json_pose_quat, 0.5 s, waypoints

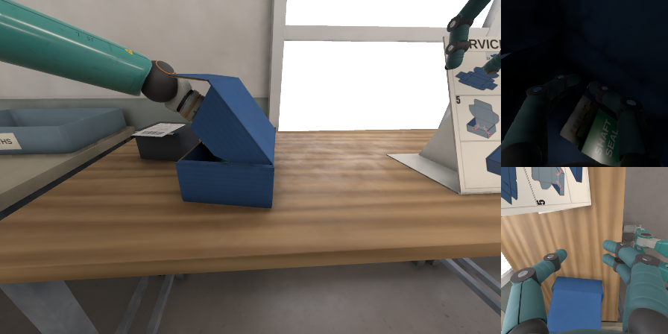R 489 -321 218, 8 -1 -100, -100 5 -8, 53, tips 0 -35 146, 12 34 147, -12 34 147. L 607 -18 40, 7 -78 -62, -89 -33 31, 21, tips 0 15 146, 12 -14 146, -12 -31 150. Base. Head -1 26. Camera 193 -1 199, 90 -1 -44, -2 -100 0
{"right": {"position": [0.489, -0.321, 0.218], "rotation": [0.028, -0.688, 0.725, -0.032], "gripper": 0.053, "thumb": [0.000, -0.035, 0.146], "index": [0.012, 0.034, 0.147], "middle": [-0.012, 0.034, 0.147]}, "left": {"position": [0.607, -0.018, 0.040], "rotation": [0.353, 0.773, -0.459, 0.258], "gripper": 0.021, "thumb": [0.000, 0.015, 0.146], "index": [0.012, -0.014, 0.146], "middle": [-0.012, -0.031, 0.150]}, "base": [0.000, 0.000, 0.000], "head": [-0.017, 0.452]}

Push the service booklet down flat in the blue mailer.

{"right": {"gripper": 0.052, "index": [0.012, 0.035, 0.147]}, "left": {"position": [0.594, 0.003, 0.048], "rotation": [0.313, 0.717, -0.556, 0.281], "gripper": 0.028, "thumb": [0.000, 0.023, 0.146], "index": [0.012, -0.022, 0.147], "middle": [-0.012, -0.022, 0.147]}}
